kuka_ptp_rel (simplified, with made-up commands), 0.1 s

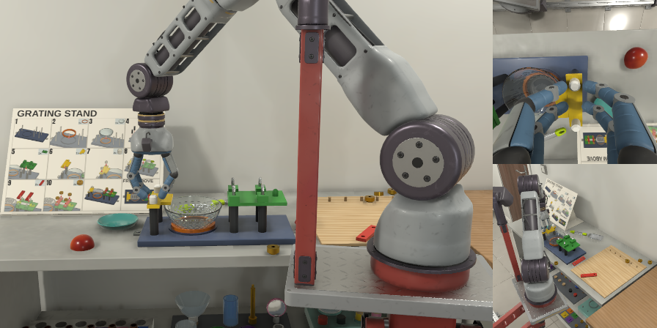R joints -66 37 94 0 49 -36, 519 546 954, 0 0 -100, -20 98 0, 23, tips 19 -19 147, 18 20 146, -18 19 147, -18 -19 147. Torso joints 428. Base. Camera -589 170 1281, 96 14 -22, 15 -99 0

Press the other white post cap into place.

PTP_REL {A1 0.00, A2 0.16, A3 0.06, A4 0.00, A5 -0.22, A6 0.00}
GRIP(22.4)
